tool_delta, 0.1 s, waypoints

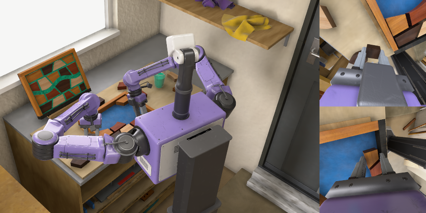R -23 1400 1544, 25 94 -23, 70 -34 -63, 41. L -248 1357 1338, 0 100 0, 100 0 6, 38. Base. Camera 1457, 3 65 76, 100 -5 0

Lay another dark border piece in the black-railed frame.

R500503501502500500500 L510511500500500504497 B500500500
